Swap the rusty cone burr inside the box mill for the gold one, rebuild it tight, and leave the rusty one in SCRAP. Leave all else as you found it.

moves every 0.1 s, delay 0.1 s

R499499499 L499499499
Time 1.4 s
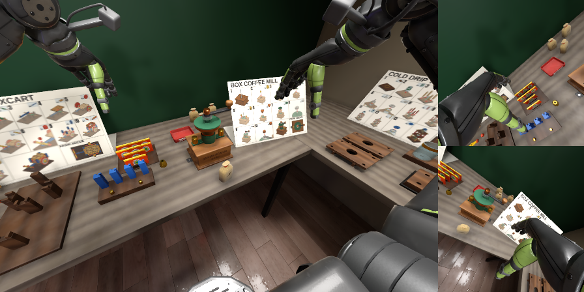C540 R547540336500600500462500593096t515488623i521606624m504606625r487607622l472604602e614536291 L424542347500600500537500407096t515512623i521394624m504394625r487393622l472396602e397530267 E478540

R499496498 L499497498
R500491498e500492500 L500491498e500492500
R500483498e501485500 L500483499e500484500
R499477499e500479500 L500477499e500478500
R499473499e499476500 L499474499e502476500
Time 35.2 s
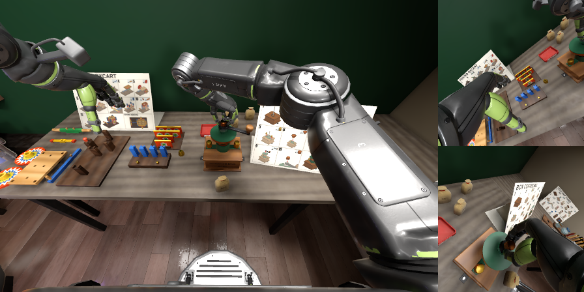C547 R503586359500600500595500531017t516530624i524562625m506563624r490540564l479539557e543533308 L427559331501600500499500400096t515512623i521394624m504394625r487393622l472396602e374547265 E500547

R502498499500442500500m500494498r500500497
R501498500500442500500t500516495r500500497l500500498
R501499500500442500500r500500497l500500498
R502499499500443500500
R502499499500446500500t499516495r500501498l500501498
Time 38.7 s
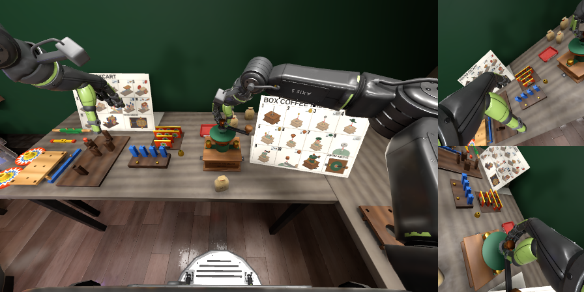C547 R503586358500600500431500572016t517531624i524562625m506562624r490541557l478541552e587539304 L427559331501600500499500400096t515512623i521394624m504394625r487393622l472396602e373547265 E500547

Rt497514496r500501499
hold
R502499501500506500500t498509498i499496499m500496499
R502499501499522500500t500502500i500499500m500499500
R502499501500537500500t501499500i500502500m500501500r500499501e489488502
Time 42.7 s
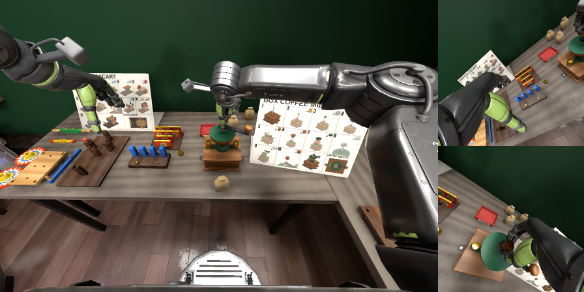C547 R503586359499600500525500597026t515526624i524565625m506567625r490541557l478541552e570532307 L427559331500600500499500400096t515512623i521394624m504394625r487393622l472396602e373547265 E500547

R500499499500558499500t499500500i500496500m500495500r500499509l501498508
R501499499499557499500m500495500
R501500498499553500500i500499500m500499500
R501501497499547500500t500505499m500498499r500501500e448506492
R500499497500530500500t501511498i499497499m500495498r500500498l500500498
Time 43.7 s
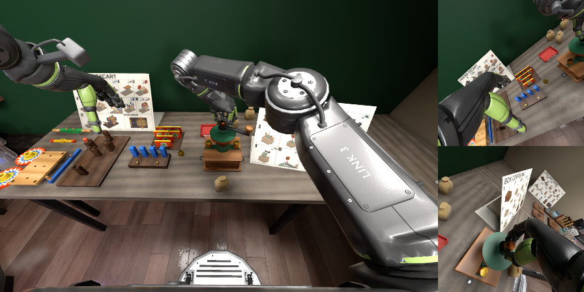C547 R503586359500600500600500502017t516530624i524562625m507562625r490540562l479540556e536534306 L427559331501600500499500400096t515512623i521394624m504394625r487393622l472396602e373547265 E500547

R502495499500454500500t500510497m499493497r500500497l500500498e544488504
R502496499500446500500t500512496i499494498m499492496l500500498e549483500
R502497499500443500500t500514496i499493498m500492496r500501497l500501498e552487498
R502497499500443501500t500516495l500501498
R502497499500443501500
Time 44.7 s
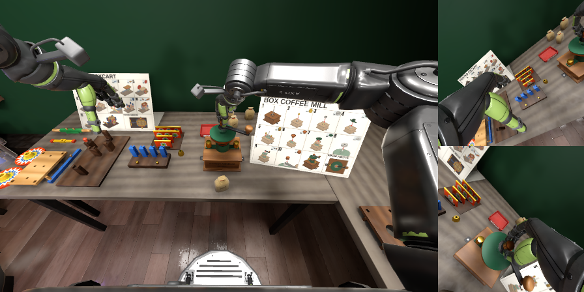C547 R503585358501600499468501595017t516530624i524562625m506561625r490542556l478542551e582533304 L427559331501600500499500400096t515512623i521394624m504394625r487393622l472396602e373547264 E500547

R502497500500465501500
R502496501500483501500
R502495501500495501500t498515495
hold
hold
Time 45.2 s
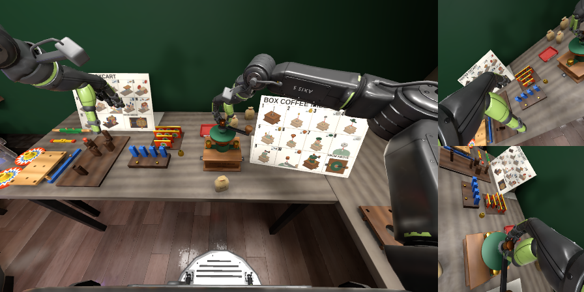C547 R503585358501600500426500567017t515530624i524562625m506561625r490543556l478542551e587540303 L427559331501600500499500400096t515512623i521394624m504394625r487393622l472396602e373547264 E500547

hold
R501500500500519501500t500508498i499495498m500496498
R501502499500537500500t500501500i500499500m500499500
R501502499500546500500t501498500i500502500m500502500e482493506
R500502499500550500500t501496500i500504500m500504500
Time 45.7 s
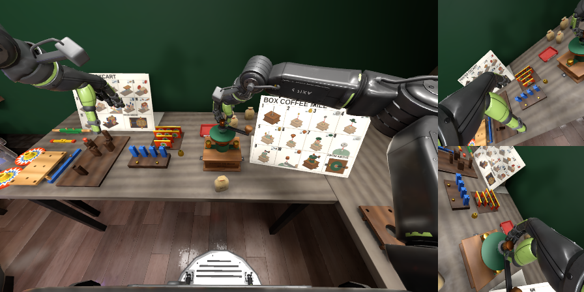C547 R503585359500600500446500584017t514530624i524562625m506562625r490543556l478542551e585536303 L427559331500600500499500400096t515512623i521394624m504394625r487393622l472396602e373547265 E500547

R500502499500553500500t501496500i500505500m500504500
R500500500500556500500m500503500
R500499499500558500500t500499500i500503500m500503500r500499502l500499502e446491507
R501499498500558500500t501502501i499497500m500498501r500497508l501497508
R501499498499558499500t501505501i499494500m500496501r500497510
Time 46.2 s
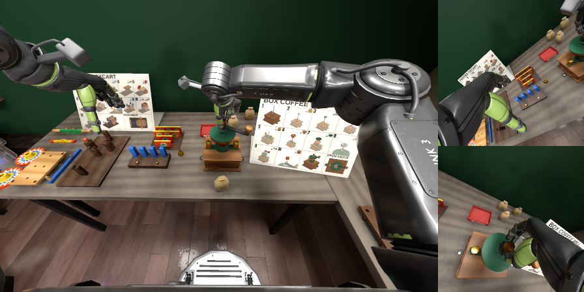C547 R503586359499600500543500590027t514525624i524568626m506567625r490543556l478541551e565532308 L427559331500600500499500400096t515512623i521394624m504394625r487393622l472396602e373547265 E500547

R501500498499558500500m500495500
R501501498499554500500t500502499i500499499m500499499
R501501497499548499500t501507498i500498499m500497498r500501500e446506492
R501500497499532499500t501513496i500496498m500494497r500500497l500501498e459499490
R500497498501513500500t501516495i499493498m500492497l501500497
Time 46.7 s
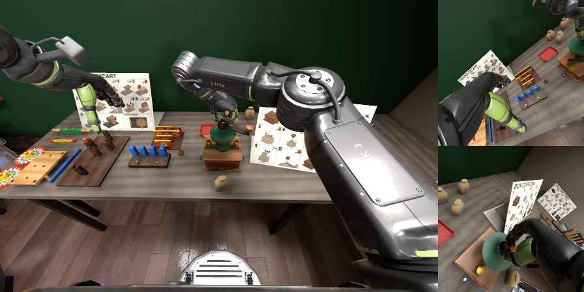C547 R503586359500600499599500510020t515529624i523563625m506564625r490540566l479539559e537535307 L427559331500600500499500400096t515512623i521394624m504394625r487393622l472396602e373547265 E500547

Rm500491497r500500497l501500497
R502497499t502514496i499493498r500500497l501501497
R502496499500486500500r500500497l500500498e512497503
R501495498500468500500r500500497l500500498e532493506
R501495499500454501500m499491496r500500497l500500498
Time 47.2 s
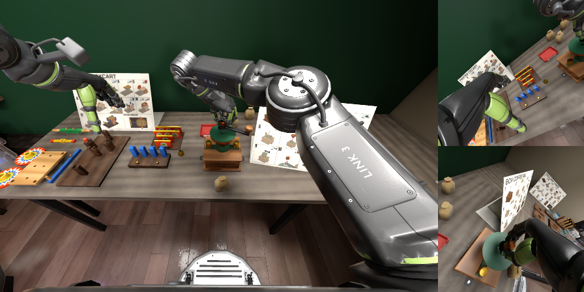C547 R503586359500600500600500507017t515531624i524561625m506563625r490540561l479540555e535534306 L427559331501600500499500400096t515512623i521394624m504394625r487393622l472396602e373547265 E500547

R502495500500447501500
R502495499500444500500
R501496499500443500500t500515495r500501498l500501499
R501496499500443501500e554504496
R501496499500443501500e553510494
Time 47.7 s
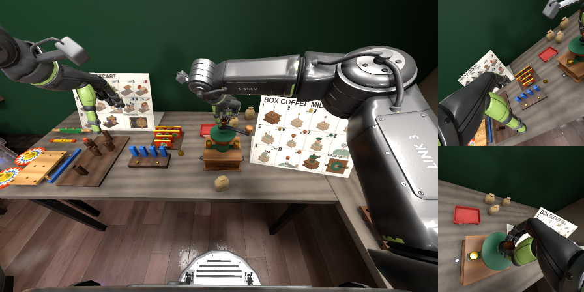C547 R503585359500600499550500587016t517530624i524561624m505562625r490540558l479540553e562528307 L427559331501600500499500400096t515512623i521394624m504394625r487393622l472396602e373547265 E500547

R502497499500445501500t498515495r499501499l500501499
R502497499500448501500
R501497499500451501500
R502497500500454501500t497514496r500502499
R502496500501463501500
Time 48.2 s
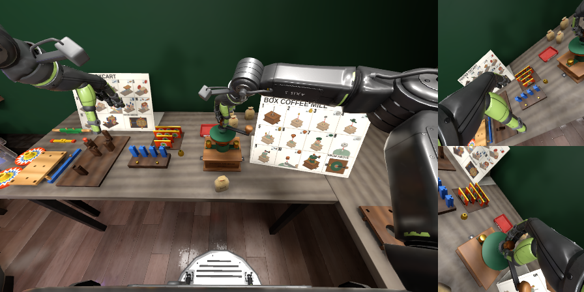C547 R503585358501600499453501588016t517531624i524561625m505562625r490541556l478541551e584535304 L427559331501600500499500400096t515512623i521394624m504394625r487393622l472396602e373547264 E500547

R502495500500481501500
hold
R501495500
hold
hold
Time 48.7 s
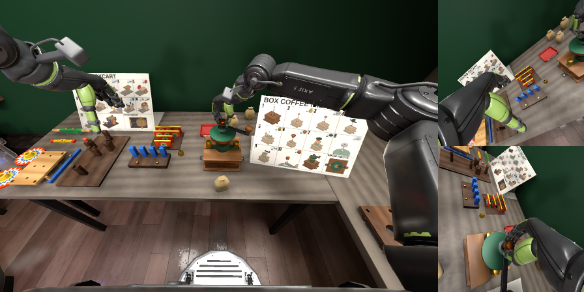C547 R503585358500600500427500568016t516531624i524561625m505562625r490543556l478541551e587540303 L427559331501600500499500400096t515512623i521394624m504394625r487393622l472396602e373547264 E500547

R501498500500518500500t498508498i499496499m500495498
R501501500500536500500t500501500i500499500m500499500
R501502500501547500500t501498500i500502500m500502500e482490505
R501501500500552500500t501497500i500504500m500504500
R501501500500556500500t501496500i500505500m500505500
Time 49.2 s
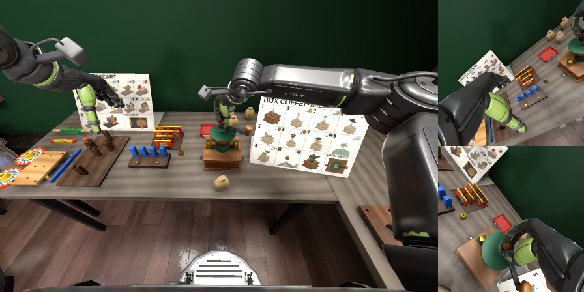C547 R503585359500600500472500596020t516529625i524563625m505563625r490543556l478541551e583536305 L427559331501600500499500400096t515512623i521394624m504394625r487393622l472396602e373547265 E500547

R501500500500557500500
R500500498500557500500i500501500
R500500498500558500500t499506500i499498501m501497500r500498507l501498506e443497505
R500500498499558499500i499496501m501495500r500497510l501498508
R501500498499557499500t499502500i500496500r500498509
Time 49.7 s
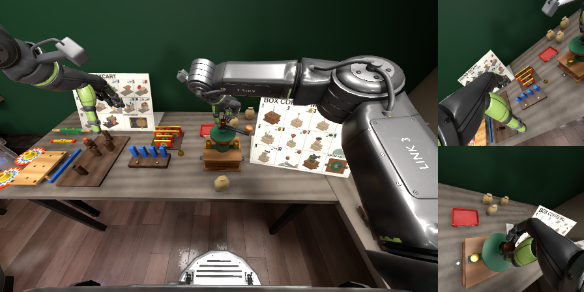C547 R503585359499600501579500562022t515528625i524565626m506565625r490541562l479539556e552532309 L427559331500600500499500400096t515512623i521394624m504394625r487393622l472396602e373547265 E500547

R501501497499553500500t500502500
R501502497499547500500t501508498i500497499m500498499r500500501e448507492
R501500498500530500500t501515496i499495499m500495498r500500497l500500498
R501497498501511500500t502519494i498492498m499493497
R502498498i498491497r500500497l501500497e493498498
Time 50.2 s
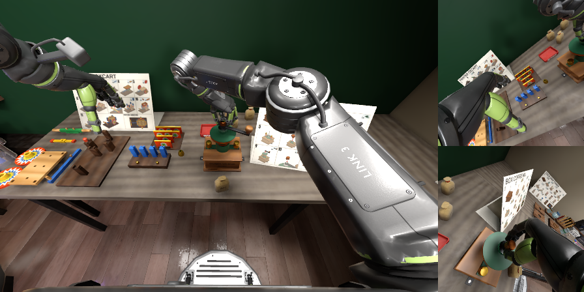C547 R503586359500600500600500499018t515531624i524562626m507564625r490540564l479539558e534535306 L427559331501600500499500400096t515512623i521394624m504394625r487393622l472396602e373547265 E500547

R502497498500499500500t502517495i498490497m499491496r500500497e496497498
R502496498500485500500l501501498e514496503
R502495498500468500500t501515495i499492497m500492497r500500497l500500498e531495508
R502494499500455500500t501517495i499491497r500500497l500500498
R502495499500447500500l500500498
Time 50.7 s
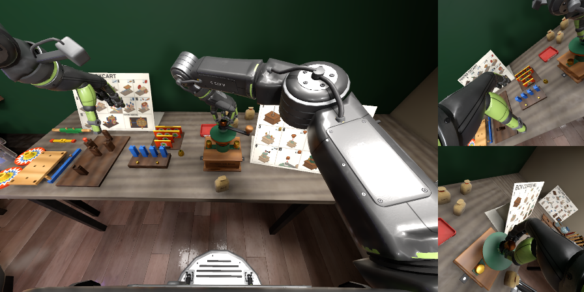C547 R503586358500600500595500530017t516531624i524562625m506563625r490540560l479540555e540533307 L427559331501600500499500400096t515512623i521394624m504394625r487393622l472396602e373547264 E500547

R502495499500444500500t501518494r500501497l500501498
R502496499500443501500l500501498
R502496499500442501500
R502497499500442500500
R502499499500445500500r500501499l500501499
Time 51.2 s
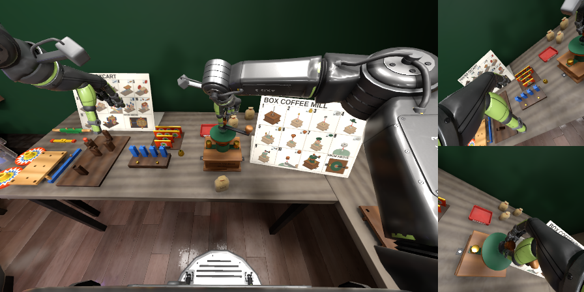C547 R503585359500600500520500598016t516531624i524561625m506563625r490541557l479541552e568528306 L427559331501600500499500400096t515512623i521394624m504394625r487393622l472396602e373547265 E500547

R502500500500448501500
R502500500500451501500
R502500500500454501500t500517495r499502499
R502499501500463501500
R502498501500481501500
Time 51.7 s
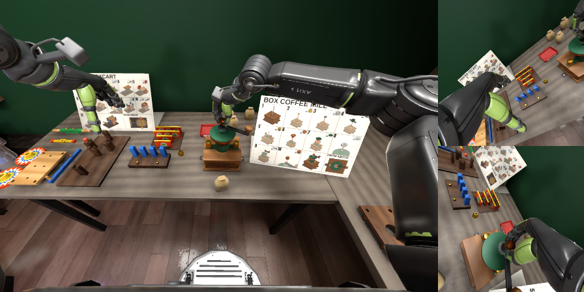C547 R502585358500600500434500575016t515531624i524561625m506563625r490543556l478542551e586537304 L427559331501600500499500400096t515512623i521394624m504394625r487393622l472396602e373547265 E500547

R502497501
hold
R501498500500500500500
hold
hold
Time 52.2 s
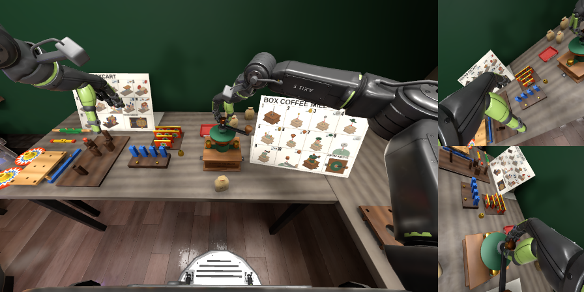C547 R503584359500600500426500568016t514531624i524561625m506563625r490543555l478542551e587539303 L427559331501600500499500400096t515512623i521394624m504394625r487393622l472396602e373547265 E500547

R501499499
hold
R502494499500501500500
R503486499500502500500
R511479495500504500500
R521475491500507500500
R533477486501510501500
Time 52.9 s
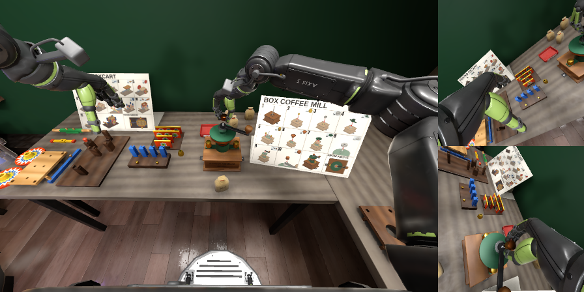C547 R504579358500600500429500570016t514531624i524561625m506564625r490543555l478542551e588537302 L427559331501600500499500400096t515512623i521394624m504394625r487393622l472396602e373547264 E500547

R543484482500511501500
R548493481499511500500
R548500481500511500500
R547508481500511499500
R546514481499511500500
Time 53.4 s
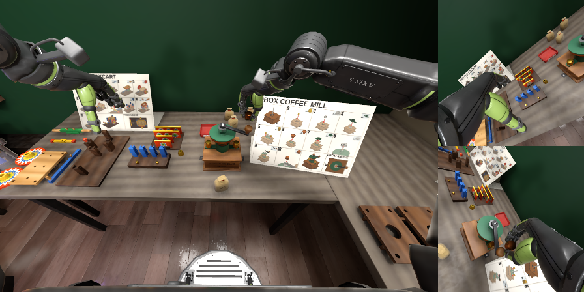C547 R526573350499600501444499583016t514531624i524561625m506564625r490543555l478542551e606535290 L427559331501600500499500400096t515512623i521394624m504394625r487393622l472396602e373547265 E500547

R543520482499511500500
R541525483500511500500t503517495m500491496e526511469
R537531485500511500500e521512472
R533535486499511500500e518516475
R528540488499511499500e514518480
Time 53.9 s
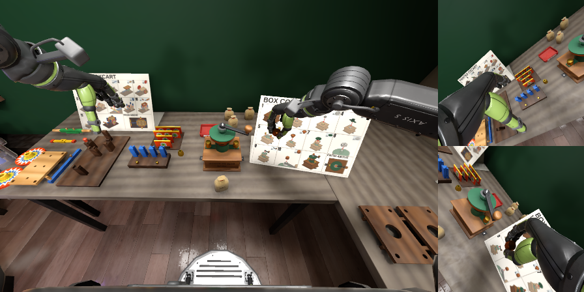C547 R549585341499600501463499593016t515531624i524561625m506563625r490543555l478542551e622541273 L426559331501600500499500400096t515512623i521394624m504394625r487393622l472396602e372547265 E500547

R524543490500512499500
R520545491500512500500
R516547492500511500500
R511548494500511500500
R508548496500511500500
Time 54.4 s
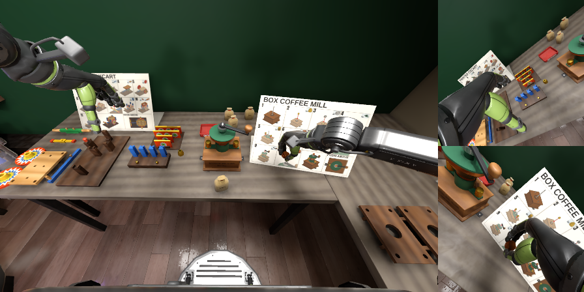C547 R562612336500600500486500599016t515531624i524561625m506563625r490543555l478542551e627553265 L426559331500600500499500400096t515512623i521394624m504394625r487393622l472396602e372547265 E500547

R505542497500509500500
R502535498500508499500
R501527499501506499500
R501519499501503500500
R500514499
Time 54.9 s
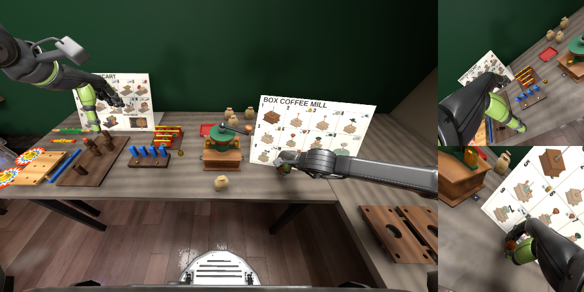C547 R564632335500600500501500600016t515531624i524561625m506563625r490543555l478542551e625559268 L426559331500600500499500400096t515512623i521394624m504394625r487393622l472396602e372547265 E500547

R500512499e497501505
R500508499e498499504
R500503500t502514496i498493498m500493498e499500502
R500502499t501506498i499497499m500497499e500502500
R500503499t500499500i500501500m500501500
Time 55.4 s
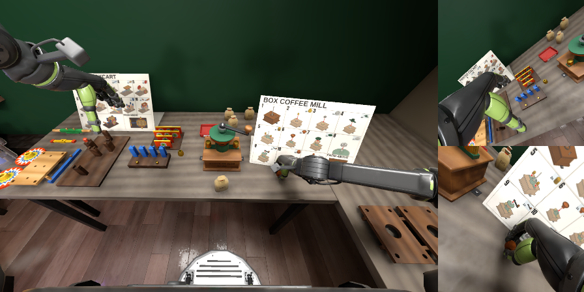C547 R564637335500600500501500600016t515531624i524561625m506563625r490543555l478542551e624561270 L426559331500600500499500400096t515512623i521394624m504394625r487393622l472396602e372547265 E500547

Rt500497500i500503500m500503500
Rt501495500i500505500m500504500
R501497498t501490500i500509500m500508500r500498504l500499503
R501489498t501489501i500510500m500509500
R501478499t501493500i500506500m500505500r500498507l501498506
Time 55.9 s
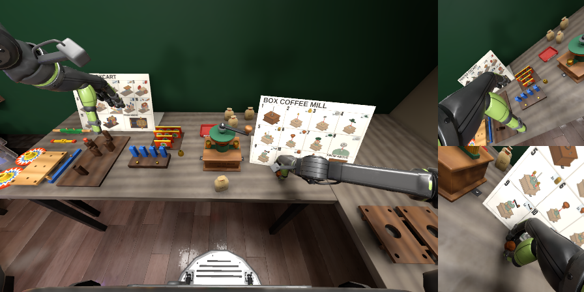C547 R564637335500600500501500600026t515527624i524567625m506569625r490543556l478541551e624561270 L427559331500600500499500400096t515512623i521394624m504394625r487393622l472396602e372547265 E500547

R500471498t500499500i500501500m500499500r500500504
R500473499t500502500r500500504l500500503
R500480499l500500502
R500489499r500500502
Rr500500502l501499502
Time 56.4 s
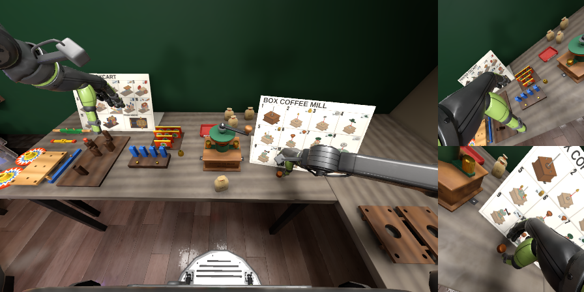C547 R564626335500600500501500600035t515522625i524572625m506571625r490541564l478540558e626557267 L426559331500600500499500400096t515512623i521394624m504394625r487393622l472396602e372547265 E500547

R500499499
Rr500499501
hold
hold
hold
R499499499
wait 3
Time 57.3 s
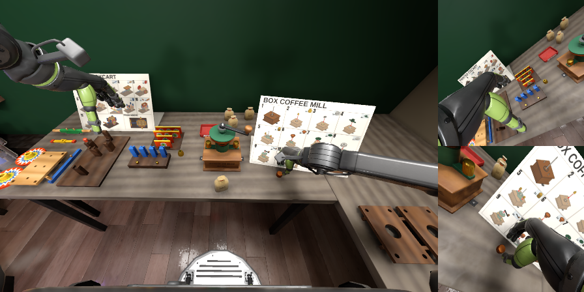C547 R564625335500600500501500600035t515522625i524572625m506571625r490540566l479539559e626557267 L427559331500600500499500400096t515512623i521394624m504394625r487393622l472396602e372547265 E500547

Ri500501500
Rt500494501i499508502m499493496
Rt499482502i496520502m499481482
Rt500472500i495528500m499474464
Rt500473497i494525496m501481456
Rt501483496i495514496
Rm501498488
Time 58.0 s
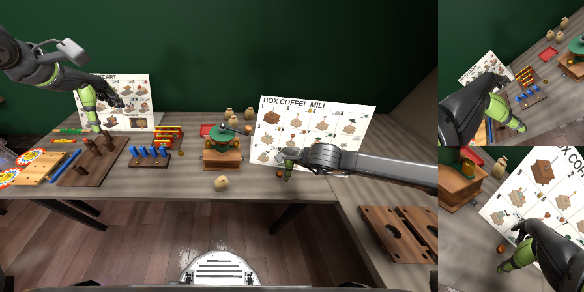C547 R564625335500600500501500600065t515493625i518602625m506544582r490540566l479539559e626557267 L426559331500600500499500400096t515512623i521394624m504394625r487393622l472396602e372547265 E500547

Rm500500496
hold
hold
R499492500500501499500t499515502i499486502
R496483501500503498500t500518498i500481496
R489474503500505497500t500517495i500483494
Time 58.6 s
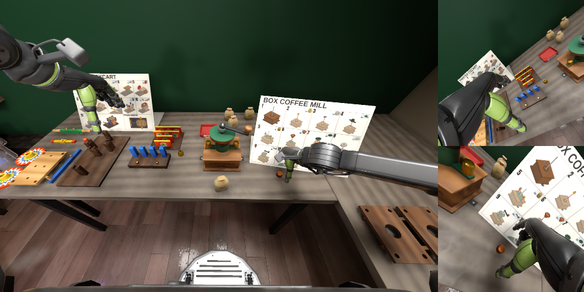C547 R564624335500600500502500600067t515491623i515602624m506544575r490540566l479539559e626556268 L426559331500600500499500400096t515512623i521394624m504394625r487393622l472396602e372547265 E500547

R481468506499506496500t500512487i501486483
R474464510499507496500t501510486i501489487e478481534
R468463513499507495500t501512488i501490491
R465464513499508494500t501513494i501491498
R464465513499508494500t500503498i500499499m500500499
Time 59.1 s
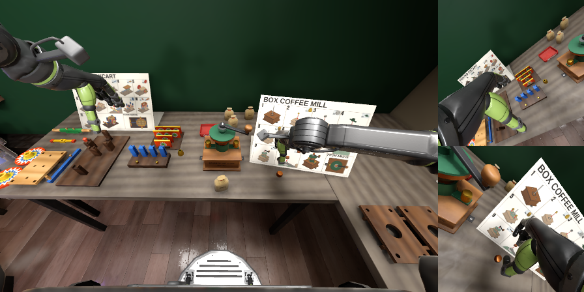C547 R553606340507600498513501599029t516516609i516575608m506543575r490540566l479539559e616548282 L426558331500600500499500400096t515512623i521394624m504394625r487393622l472396602e373547265 E500547

R463467514499508495500t500503500i500496500m500500499
R461469515499508495500m501500500
R460471515499508495500m500500501
R460474516499508495500t501502500i500499500
R461479515499507495500t501503499i501496499m500500499l500500499
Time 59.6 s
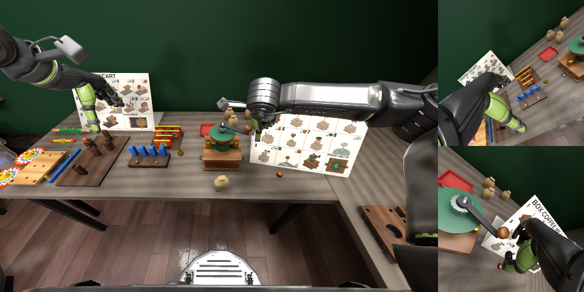C547 R532589347517598494528501596018t516523607i517569608m507543574r490540566l479539559e591537301 L427558331500600500499500400096t515512623i521394624m504394625r487393622l472396602e373547265 E500547

R464485513500505496500i500499500m500500499l500501500e451484512
R473495510t500502499i501497499e464485506
R484504507t499500500i500502500m500500501l500500501e478495504
R494511503500500500500t500499500
R499514500
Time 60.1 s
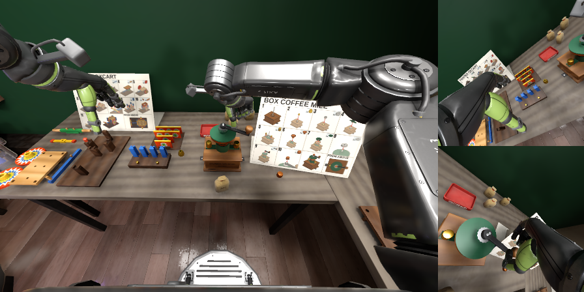C547 R516585354522597492536500593014t517526606i518567607m506543574r490540566l478539559e569531307 L427559331501600500499500400096t515512623i521394624m504394625r487393622l472396602e373547265 E500547

R501508499
R501502499
hold
hold
hold
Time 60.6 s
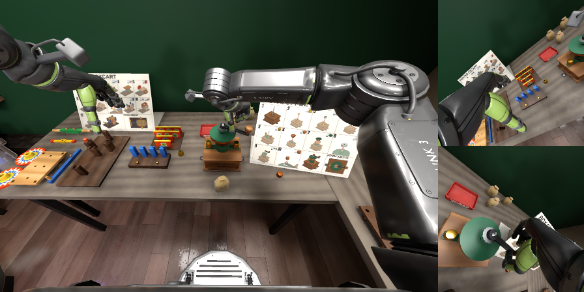C547 R515589354522597491536500593016t517525606i518569607m506543575r490540566l478539560e568533308 L427559331501600500499500400096t515512623i521394624m504394625r487393622l472396602e373547265 E500547

hold
hold
R502499499
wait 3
R501505499
R501510498
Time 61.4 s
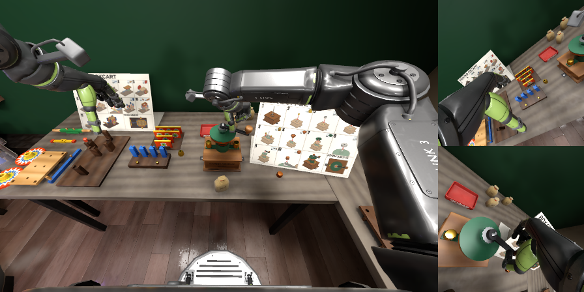C547 R515589354522597491536500593016t517525606i518569607m506543575r490540566l478539560e568533308 L427559331501600500499500400096t515512623i521394624m504394625r487393622l472396602e373547265 E500547

R501512498
R500510499t500504500i500496500
R500506499
R501502499t500504500i500496500
R501500499t500503500i500496500
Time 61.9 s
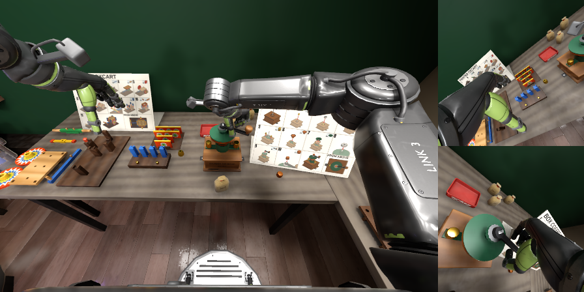C547 R515594354522597491536500593012t517528606i518566607m506543575r490540566l478539560e568536308 L427559331501600500499500400096t515512623i521394624m504394625r487393622l472396602e373547265 E500547

Ri500496500
Rt500502500i500496500
Rt500502500i500495500
Rt500503500
Rt500503500i500495500
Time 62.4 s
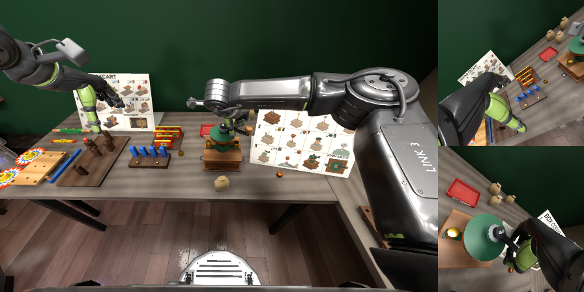C547 R515594354522597491536500593005t517532606i518560608m506543575r490540566l478539560e568536308 L427559331501600500499500400096t515512623i521394624m504394625r487393622l472396602e373547265 E500547

Rt501501499i501498499
Rt501507496i501492495m500500497r500501498l501500498
Rt502514492i503487491r500500497
Rt502516492i503485491m500500497l501500497 Lr500502500
R501499499t502516491i504484490m500500497r500500497 Li501500500m501500500r500520501l501508504
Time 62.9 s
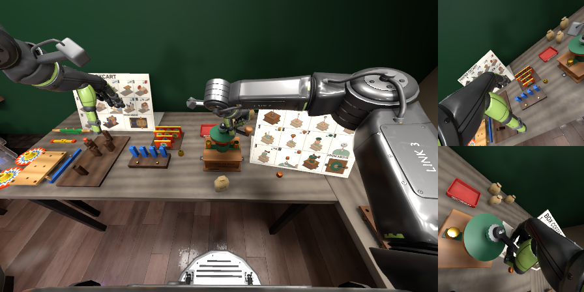C547 R515594354522597491536500593003t518533606i518558608m507544572r490540564l479539558e568536309 L427559331501600500499500400096t515512623i521394624m504394625r487393622l472396602e373547265 E500547

Rm500500497r500500497l501500497 Li502500500r501551487l503537506
Rm500500497 Li502500500m502500500r502562458l507561486
Rt502516491m500500497r500500497l500501498 Lr502542447l506553460
Rm500500497l500500498 Lr502516462l505527456
Lr501502486l501504474
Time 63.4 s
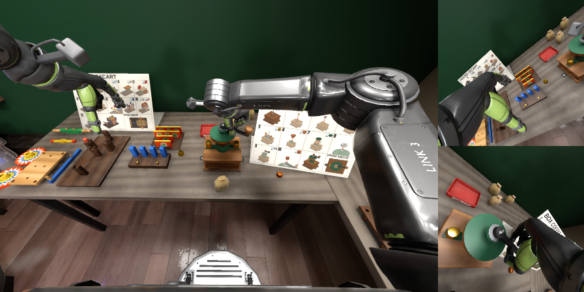C547 R515594354522597492536500593003t518534606i518558608m507544568r490540560l479539555e568536309 L427559331501600500499500400096t515512623i523394624m506394625r489459584l478457590e373547265 E500547

Rm500500497r500501498l500501498 Lr500500498l500500491
R501498499 L502499499t500495501i501507501m500506500r500499496l500499494
R501492499 L508500501t500488501i501515501m500512500l500500496
R501485499m500501498r500501499l500501499 L516501504t500487501i500514501m500512500
R502481500 L526503508t500487500i500511500m500512500
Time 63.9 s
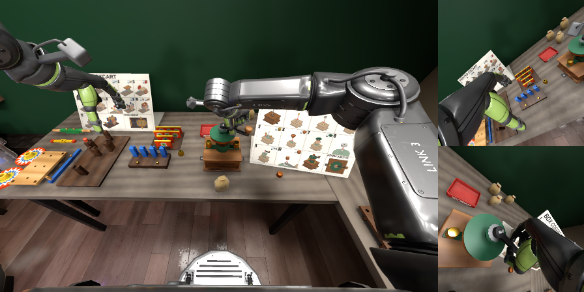C547 R515593354522597491536500593002t518534606i518558608m507544564r490541558l479541552e568535308 L428559331501600500499500400090t515507624i524403626m506400625r490460567l479461560e373547266 E500547

R504480499500499500500 L535504512t500488500i500511500m500512500
R511486495500497500500r499501499l500501499 L542506515t500487500i500511500m500512500
R520494490500495500500 L546507516t500497500i500499500m500501500
R532504486500493499500 L548507516t501482499i499506500m500507499r500500499l500500499
R540512482500491499500 L548507516t500497500i500503500m500505500r499500500l501500500e532494533
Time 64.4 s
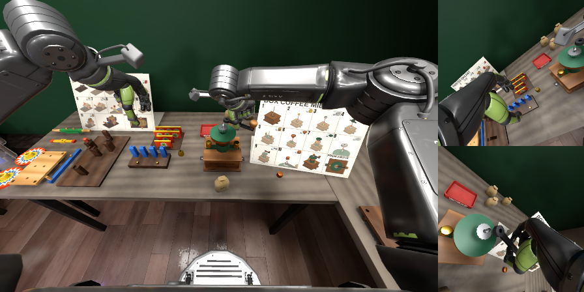C547 R520586352523597492532500595003t518534606i518558608m507545563r490542556l478542551e574531306 L447563338500600499499499400055t515488624i524419626m506417625r490460566l479461560e384546282 E500547

R543519481500490499500 L548509515t500498500m500505500r500500501l501500500
R543522480500489499500 L547509515501500500500m500502500r500500501
R542524480500489499500 L546510516
R542525481500489499500 L546511516
R541526481499489498500 L545512516
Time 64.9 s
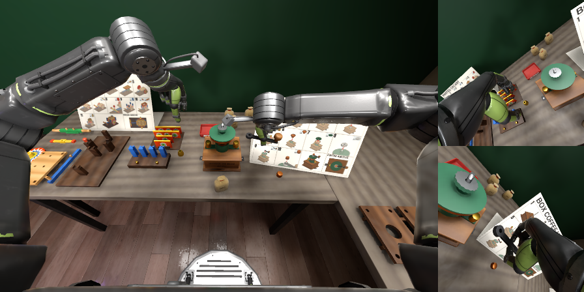C547 R542597343526597498513499599003t518534606i518558608m507545562r489542556l478542551e599536296 L472568347500600499499499400048t515484624i524422626m506422625r490460566l479461560e402544299 E500547

R541527481499489498500 L545513516501500500500
R540528482500489499500 L543516515e540502516
R540529482500489499500 L540518514
R539530481500489499500 L532519511
R537530482500489498500 L522521507
